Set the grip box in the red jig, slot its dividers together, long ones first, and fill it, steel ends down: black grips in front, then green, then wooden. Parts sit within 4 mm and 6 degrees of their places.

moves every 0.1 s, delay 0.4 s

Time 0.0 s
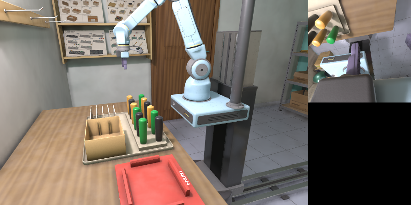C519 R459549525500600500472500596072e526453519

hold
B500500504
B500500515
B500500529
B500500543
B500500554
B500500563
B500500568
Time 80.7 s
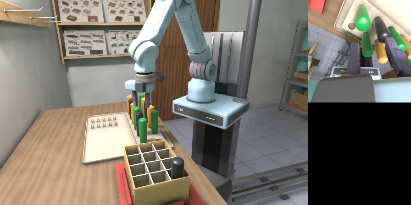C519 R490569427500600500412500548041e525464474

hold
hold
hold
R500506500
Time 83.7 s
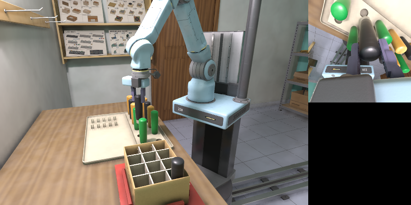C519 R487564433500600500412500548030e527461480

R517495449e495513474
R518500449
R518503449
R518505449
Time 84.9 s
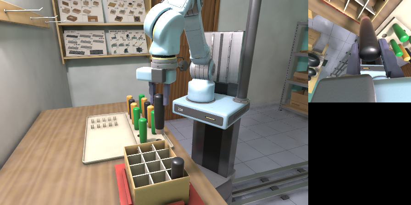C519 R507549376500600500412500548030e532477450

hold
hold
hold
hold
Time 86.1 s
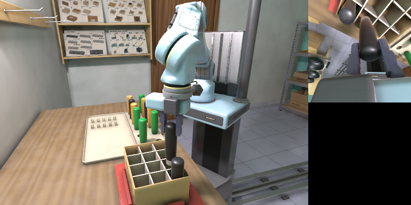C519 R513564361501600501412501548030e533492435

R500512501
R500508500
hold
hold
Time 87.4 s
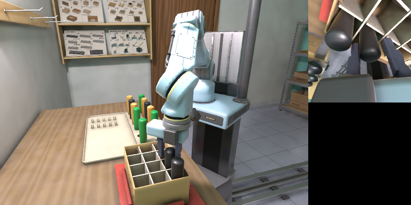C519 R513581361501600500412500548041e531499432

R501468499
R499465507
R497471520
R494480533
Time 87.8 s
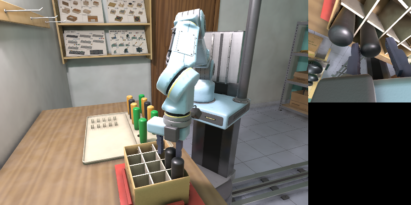C519 R514578360501600501412500548041e532498432

R493488541
R492494546
R492497547
R492498549
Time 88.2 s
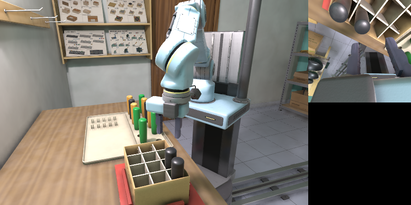C519 R512564368501600500412500548041e533485441

R492500549500500500500
R491501550
R491501551
R491501552
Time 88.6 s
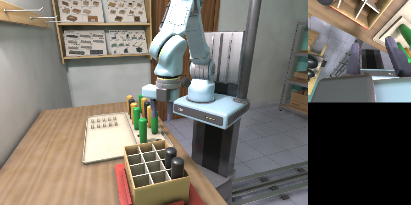C519 R509563389501600500412500548041e532473455

R492502551
R492502551
R492502551
R491502552
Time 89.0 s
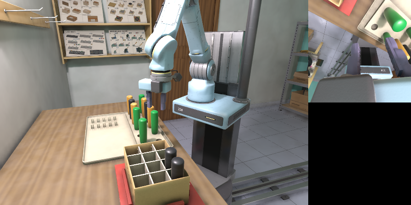C519 R505563411500600500412500548041e532464469

R491503551
R491505550
R492507551
R492509549
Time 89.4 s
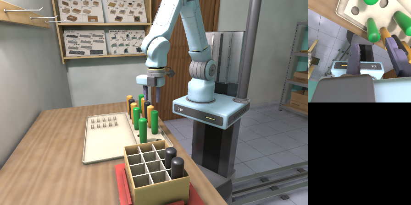C519 R501564431500600500412500548041e532459479

R492513547
R494515537
R497515522
R499512510
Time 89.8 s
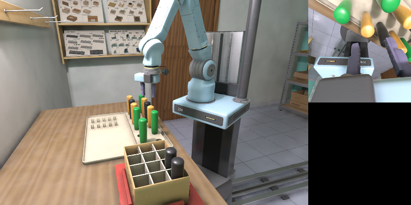C519 R497567453500600500412500548041e533455490

hold
hold
hold
R500506500
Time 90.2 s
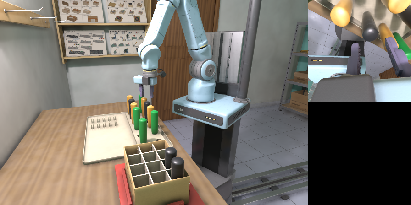C519 R495574467501600500412500548041e529456494

R500513500
R500520500
R499523501
R499520501
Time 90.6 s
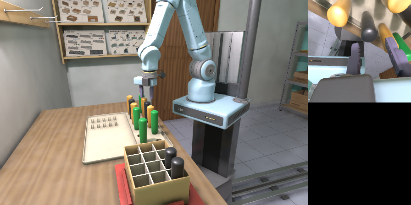C519 R495574467500600500412500548041e529456494

R499514501
R499506501
hold
R500500500
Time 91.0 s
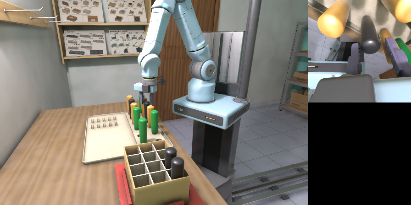C519 R494584467501600500412500548041e521460489

hold
R500500500500500501485
hold
hold
hold
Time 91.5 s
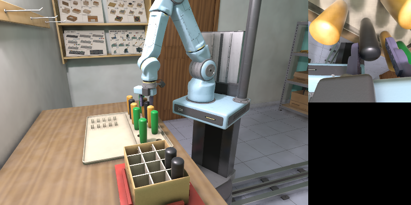C519 R494586467501600500412500548041e520461488

R500499500
R500492500
R500483500500500500494
R500469500
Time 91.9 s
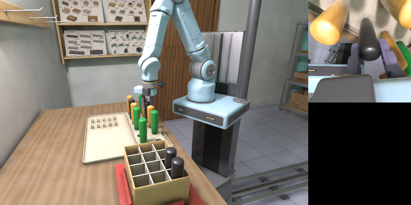C519 R494586467500600500412500548030e520461488

R499456499
R500448499
R500448498
R501453488
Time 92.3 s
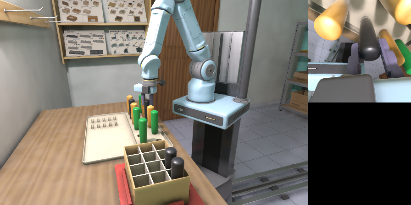C519 R494582467500600500412500548030e523459490

R503457475
R505467462
R506479454
R507488449499500499500
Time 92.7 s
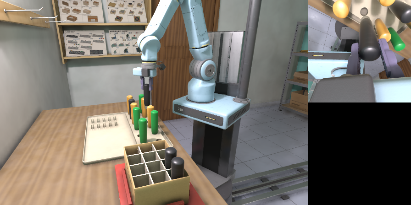C519 R494561467499600500412499548030e539451500

R508494449
R508498449
R508500448e481511475
R508502448500500500500
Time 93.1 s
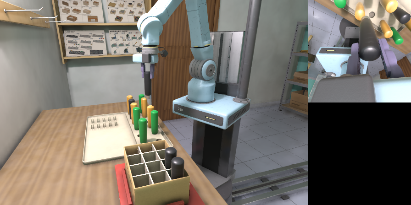C519 R497546452499600501412499548030e544450499

R507503449
R508503447
R508503448
R508505448
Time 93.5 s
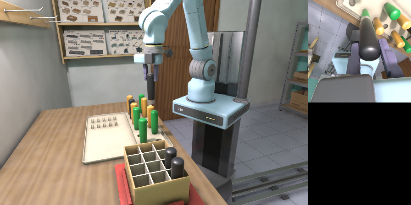C519 R501545427500600500412500548030e536455485

R508506448500500500500
R508508449
R508511450
R507516453
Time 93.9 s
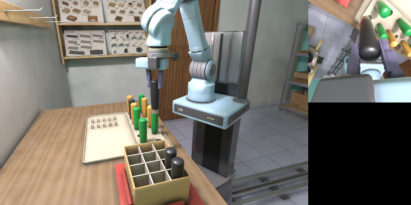C519 R505546404500600500412500548030e531463470

R506520459
R504521473
R502517488
R500508497
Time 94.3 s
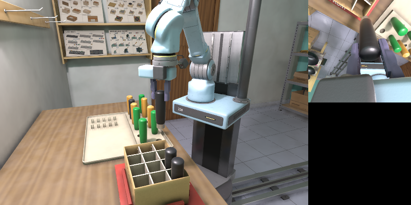C519 R508549384500600500412500548030e530472457

R500503500
hold
hold
R500505500
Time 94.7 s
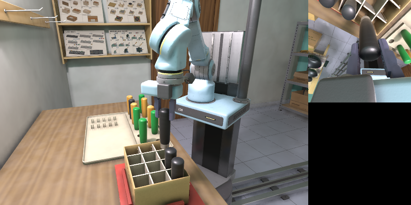C519 R510557371500600500412500548030e529482446

R500513500
R500523500
R500529501
R501533501
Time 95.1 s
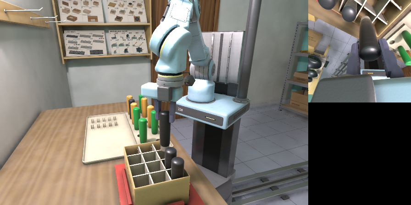C519 R510558371500600500412500548030e529483445

R500532500
R500526500
R500519501
R500512500
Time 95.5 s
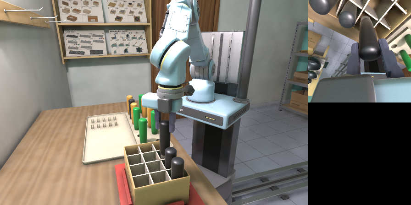C519 R510569371500600500412500548030e527487442

R500508500
R500504500
hold
hold
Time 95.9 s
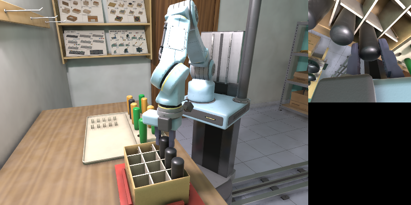C519 R510580371501600500412500548030e526491440

R501501500501500499511
hold
hold
hold
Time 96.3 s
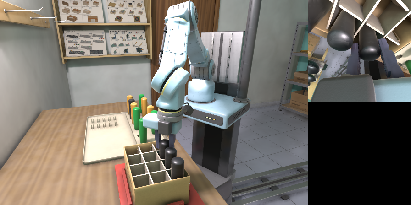C519 R510581371500600500412500548030e526491440

R500496500
R501489499
R502477498
R502467499
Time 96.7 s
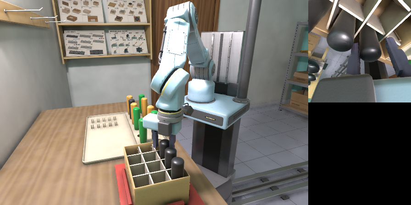C519 R510581371501600501412501548041e526491440

R498466508
R492471522
R488481534
R486489542
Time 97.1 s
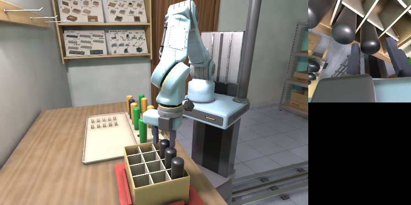C519 R511576371501600501412501548041e527489441

R485494546500500500500
R485497547e493479534
R484499549
R484501549500500500500
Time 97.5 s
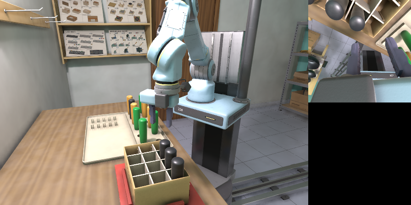C519 R507564382501600500412501548041e527477453

R484501549
R484502551
R484502551
R484502550
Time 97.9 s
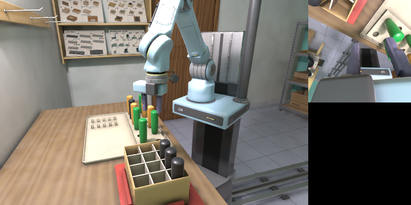C519 R501563400501600500412500548041e524470464

R484502550
R483502551
R484503551
R484504551
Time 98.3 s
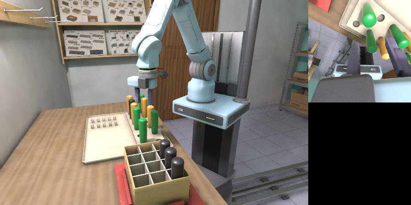C519 R493564425501600500412501548041e524462481

R483504551500500501500
R483506551
R485510549
R486514547
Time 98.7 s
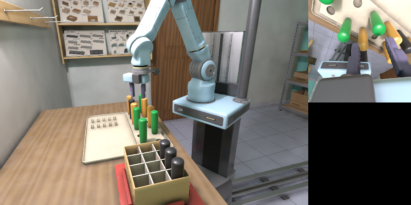C519 R485565447501600500412501548041e524458492

R488515536
R493515522
R497512509
R499506503
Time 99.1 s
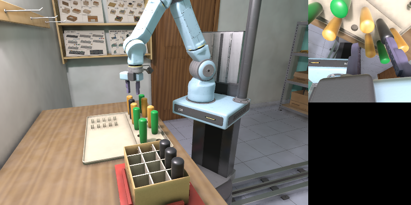C519 R479568466500600500412500548041e522458499

hold
hold
R501505500
R500512500
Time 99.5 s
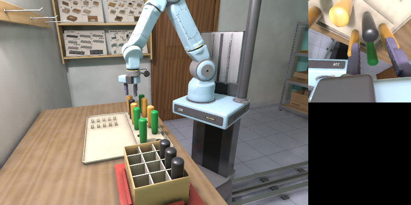C519 R475574477500600500412500548041e517460502

R499519500
R499522501
R499519501
R498514501
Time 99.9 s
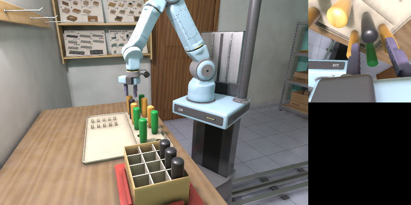C519 R475576477500600500412500548041e515461502

R499507501
hold
R500500500
hold
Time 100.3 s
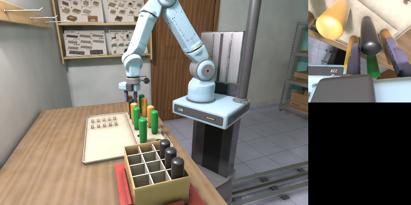C519 R475584477500600500412500548041e510464500

hold
hold
R500500500500500500485
hold
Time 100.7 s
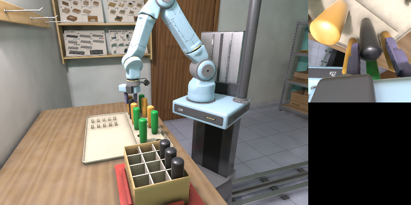C519 R474586478500600500412500548041e509465499

hold
hold
hold
R500500500500500500494
R500496500
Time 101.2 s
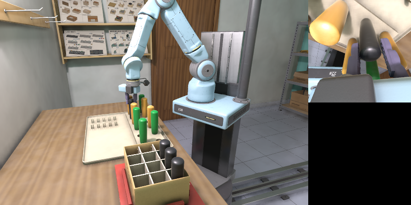C519 R474586478500600500412500548030e509465499

R500488500
R500474500
R499460500
R499450500
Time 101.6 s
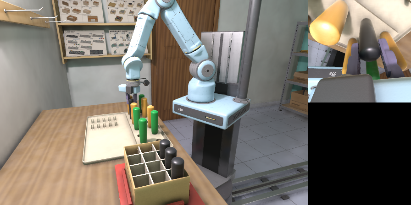C519 R474585478500600500412500548030e509465499

R500448499
R502449492
R506455481
R510464467
